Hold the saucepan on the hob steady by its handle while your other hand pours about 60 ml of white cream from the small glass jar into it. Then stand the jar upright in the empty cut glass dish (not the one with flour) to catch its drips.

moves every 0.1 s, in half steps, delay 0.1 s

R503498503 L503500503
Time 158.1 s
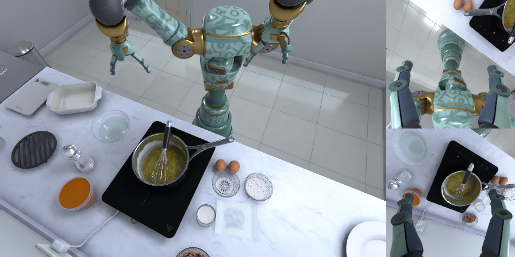C559 R456600357500600500600500509083t500451596i500549597e448575417 L546588352500600500400500491083t500550596i500451597e575568404

R501498504499500499500
R497500503496504493500
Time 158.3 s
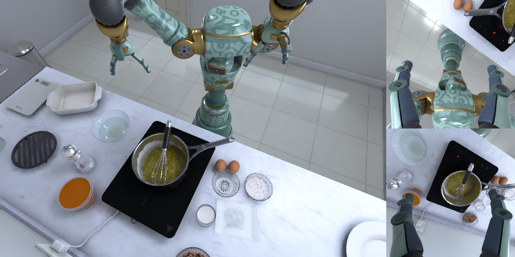C559 R456600357500600500600500509083t500451596i500549597e448575417 L546588352500600500400500490083t500550596i500451597e575568404

R492504503493508485500 L501498504
R486506500488514472500e478516514
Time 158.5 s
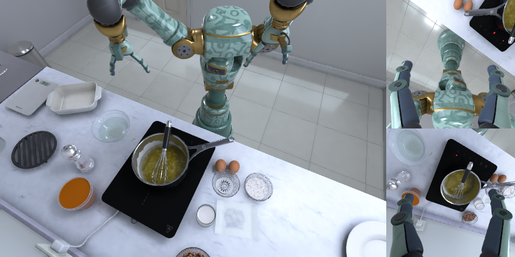C559 R455600357504600498600496507083t500451596i500549597e447576417 L546588352500600500400500490083t500550596i500451597e575568404

R480508497483520461500e472522523
R476510493478524451500e462532527
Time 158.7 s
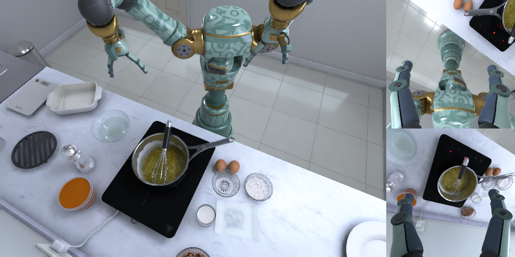C559 R454601356516598492599484502083t500450596i500549597e444578419 L546588352500600500400500490083t500550596i500451597e575568404

R473510490475530440500e452546529
R470510482474534427500e448560528
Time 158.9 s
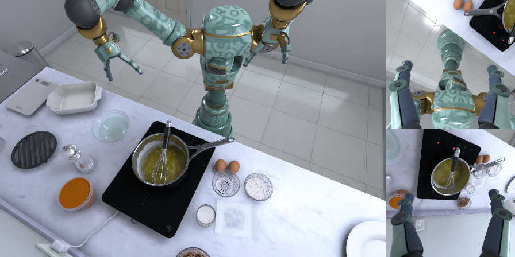C559 R451602355534592481593464495083t500450596i500549597e440581422 L546588352500600500400500490083t500550596i500451597e575568404

R467510474473538415500e447572523
R466510464476542407500e448582516
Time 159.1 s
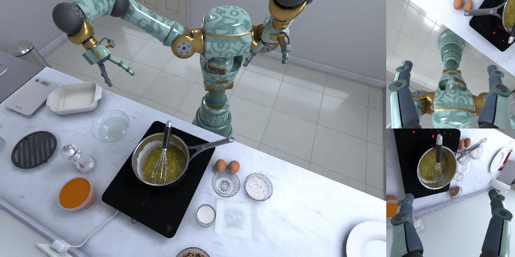C559 R447603352556576466577438488083t500450596i500549597e435587426 L546588352500600500400500490083t500550596i500451597e575568404

R465512452482544398500e452594503
R465516438492542391500
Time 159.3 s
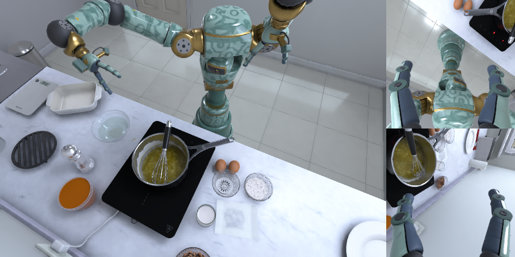C559 R444604347572548449547413484083t500450596i500549597e429596428 L546588352500600500400500490083t500550596i500451597e575568404

R469524425500540385500
R482536410511536385500e481604456
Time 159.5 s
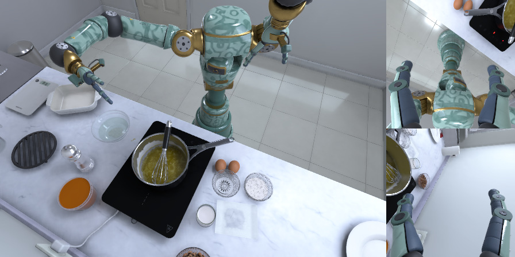C559 R439605339576514437504402483083t500450596i500549597e424607427 L546588352500600500400500490083t500550596i500451597e575568404

R501548395524528387500e493602435
R531558382537520391500e509588419
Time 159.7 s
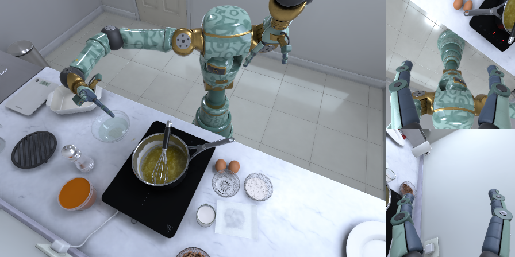C559 R438609328568485428460411480083t500450596i500549597e422618423 L546588352500600500400500490083t500550596i500451597e575568404

R561568375550514400500e523574408
R597572377560508416500e535542401
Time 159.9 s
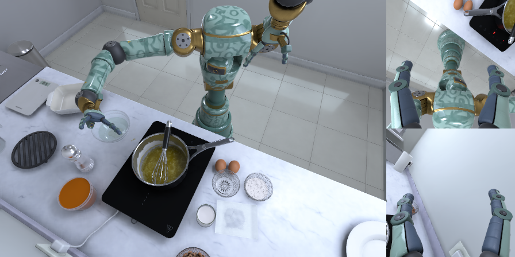C559 R441616314554472420426439472083t500450596i500549597e423628414 L546588352500600500400500490083t500550596i500451597e575568404

R631572388567500434500e548520393
R657570407572496452500e557500399
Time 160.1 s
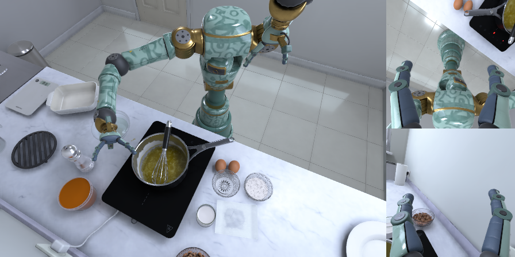C559 R453624300545477414412471462083t500450596i500549597e426634403 L546588352500600500400500490083t500550596i500451597e575568404

R669564433573494468500
R662558460572494486500
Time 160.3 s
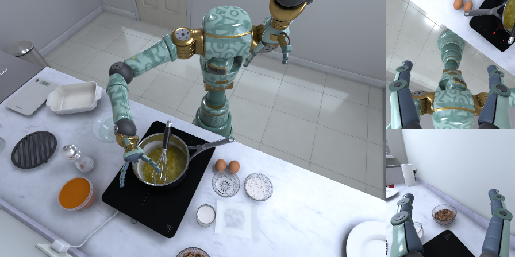C559 R471633290545494411411497455083t500450596i500549597e432634392 L546588352500600500400500490083t500550596i500451597e575568404

R640552483567498503500e567448428
R613544501560502516500e564444445 Le496502493
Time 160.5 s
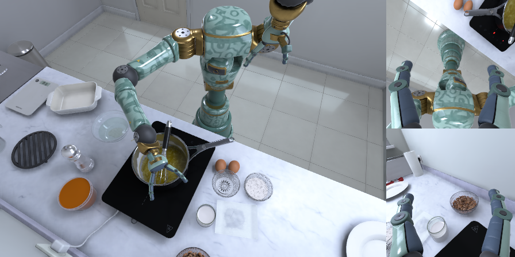C559 R488639285547516413412513455083t500450596i500549597e439630383 L546588352500600500400500490083t500550596i500451597e575568404

R589536517554504525500e563440455
R563526525547506529500e556436471
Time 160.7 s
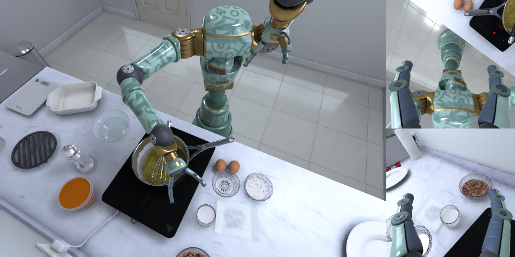C559 R499644286544537418410516459083t500450596i500549597e446624376 L546588352500600500400500490083t500550596i500451597e575568404

R541518526539508529500e553442477
R523510525531510528500e548448485
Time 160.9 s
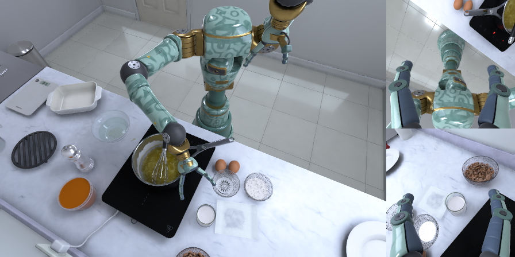C559 R505647288537555425408513464083t500450596i500549597e452617373 L546588352500600500400500491083t500550596i500451597e575568404

R510506524524510524500e539456491
R503500520517510520500e532464495
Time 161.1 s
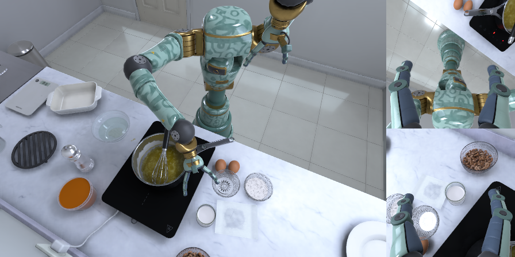C559 R506649291528567431405507468083t500450596i500549597e457611371 L546588352500600500400500490083t500550596i500451597e575568404

R502498516513508515500e525476497
R500498511507504510500
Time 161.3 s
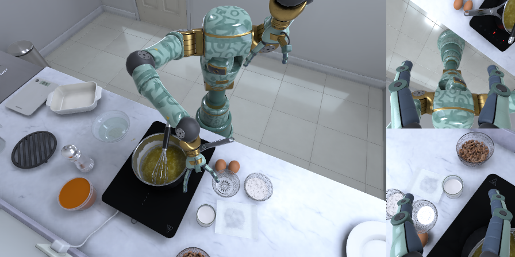C559 R506649292521572434404502472083t500450596i500549597e460606371 L546588352500600500400500490083t500550596i500451597e575568404

hold
hold
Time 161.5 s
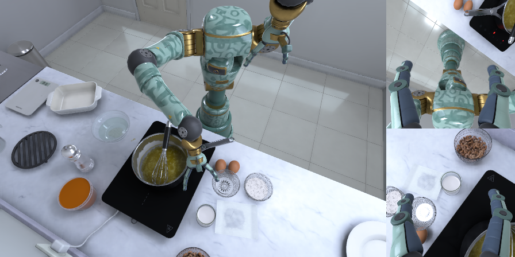C559 R506649293518574436404500473083t500450596i500549597e461605371 L546588352500600500400500490083t500550596i500451597e575568404

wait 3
R503496506
hold
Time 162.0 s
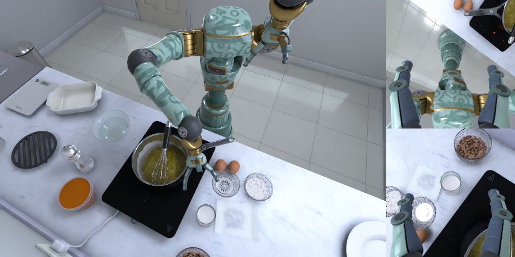C559 R506649293518574436404500473083t500450596i500549597e461605371 L546588352500600500400500490083t500550596i500451597e575568404

hold
R501498504
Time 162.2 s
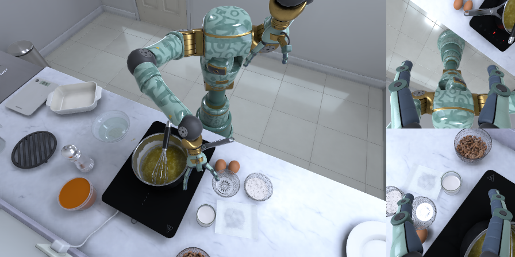C559 R506649293518574436404500473083t500450596i500549597e461604371 L546588352500600500400500490083t500550596i500451597e575568404

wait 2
R503506500
R504518496
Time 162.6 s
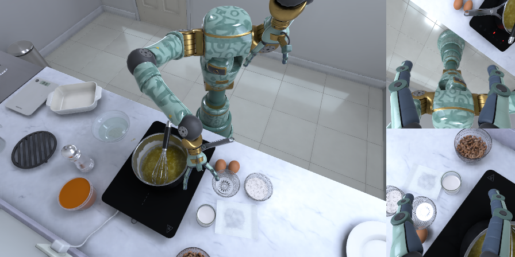C559 R506649293518574436404500473083t500450596i500549597e461604371 L546588352500600500400500490083t500550596i500451597e575568404

R506540489e512536481
R507562479
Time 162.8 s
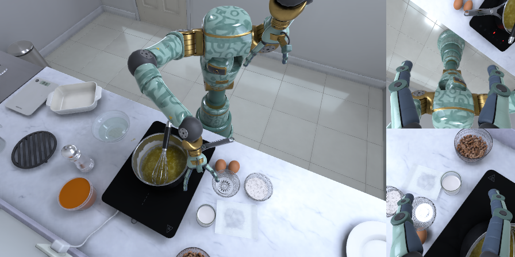C559 R506651293518574436404500473083t500450596i500549597e462605371 L546588352500600500400500490083t500550596i500451597e575568404

R508572474
R510572476499500501500
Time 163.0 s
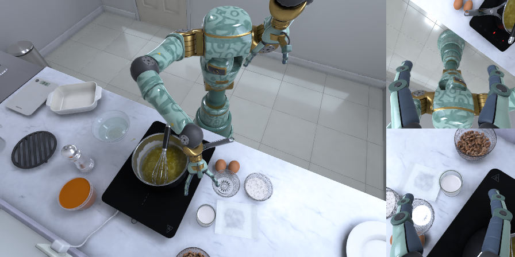C559 R507657290518574436404501473083t500450596i500549597e463611368 L546588352500600500400500490083t500550596i500451597e575568404

R508554483
R506534491
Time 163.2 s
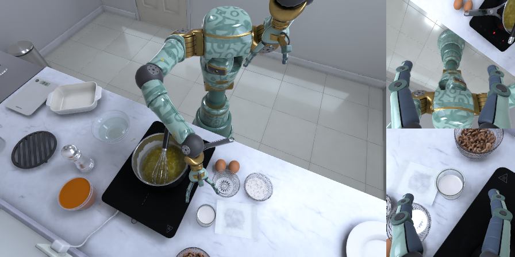C559 R508666287518574435404500473083t500450596i500549597e466616366 L546588352500600500400500490083t500550596i500451597e575568404

R503516497
hold
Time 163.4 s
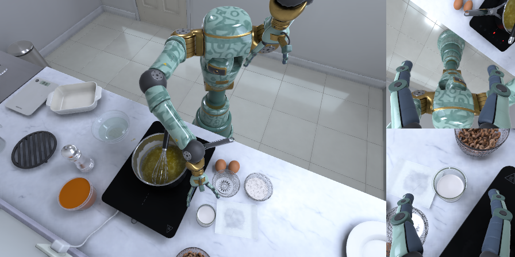C559 R508670285518574435404500473083t500450596i500549597e468619365 L546588352500600500400500490083t500550596i500451597e575568404

hold
hold
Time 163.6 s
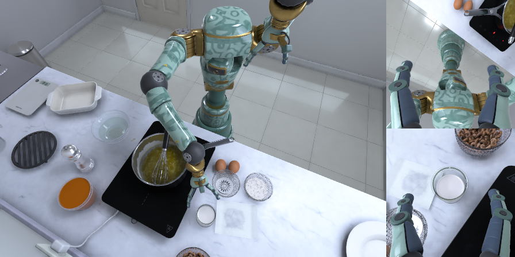C559 R508671285518574435404500473083t500450596i500549597e468619364 L546588352500600500400500490083t500550596i500451597e575568404

hold
R501504501 L501506501500500503500t500493500i500510500
R503514497 L501514499500502508500t500488500i500512500
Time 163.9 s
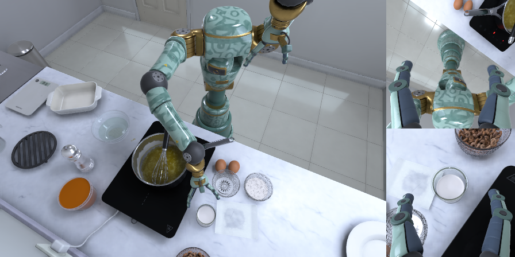C559 R508671285518574435404500473083t500450596i500549597e468619364 L546588352500600500400500490083t500549596i500451597e575568404

R506528491 L500524494502504516500t500489500i500511500e535512481
R507540487 L500534492503504523500t500491499i500510499e549520472
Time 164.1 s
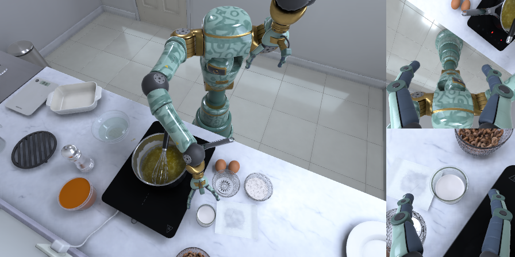C559 R508673284518574435404500473083t500450596i500549597e469621364 L546590352496600501400496491069t500541597i500461597e576568404

R508546483 L500546486505504530500t500493500i500510500e559532468
R507548482t500504500i500495500 L498554484503506534500t500495500i500504500e563540464
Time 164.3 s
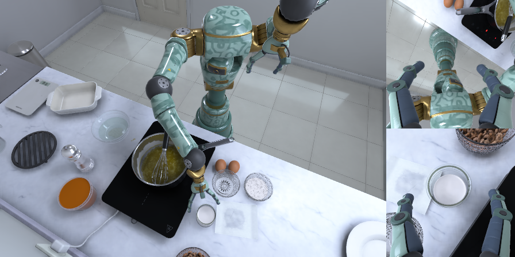C559 R509678282518574435404500473083t500450596i500549597e472624363 L545595350486599502401487493058t500535596i500466597e582570401

R505542486t500505500 L500556483503508534500t500495500i500504500
R506532491t500505500i500496500 L497558483503506534500t500503501i500506500
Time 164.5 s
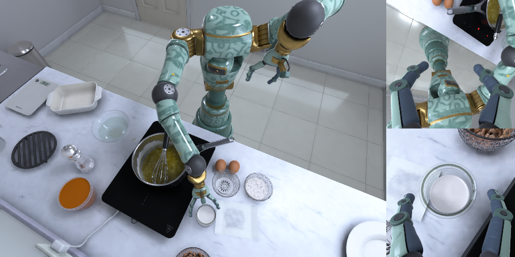C559 R510684279518574435404500473082t500453597i500546597e476629362 L545601348474596505404474495052t500532597i500469597e589574398

R501520496t500504500i500496500 L494558483505506535500t500495500i500518497
R500510500t500504500i500496500 L497556483505508535500t500498500i500501500
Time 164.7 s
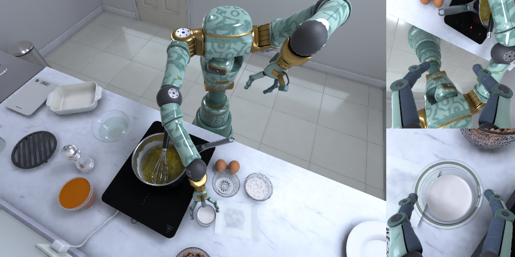C559 R510687278518574435404500473077t500456597i500544597e479633362 L544607346462592507408462497049t500533597i500473597e594578395

R500504503i500496500 L497558483503508534500t500498499i500497500
Rt500503500i500496500 L496558482503506534500t500499500i500492501
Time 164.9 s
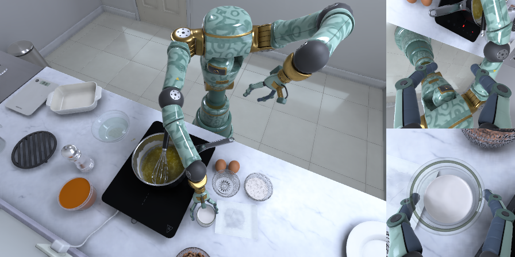C559 R510688277518574435404500473071t500459597i500541597e480635362 L543614343450586510414450499040t500529597i500478596e599584392

Ri500496500 L496558482505506535500t500499500
Rt500503500i500496500 L496558482505506535500
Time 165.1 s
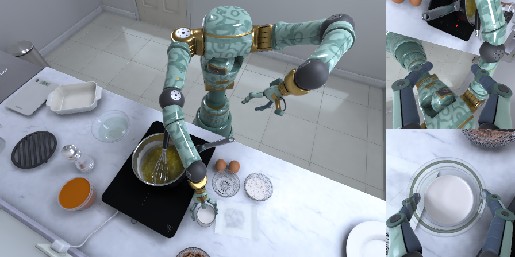C559 R510688277518574435404500473068t500460597i500539597e481636362 L543620341439578513421439499045t500529597i500473597e603589389

Rt500501500i500496500 L496558482505506535500
Rt500497500i500496500 L496558482503506534500e510564473
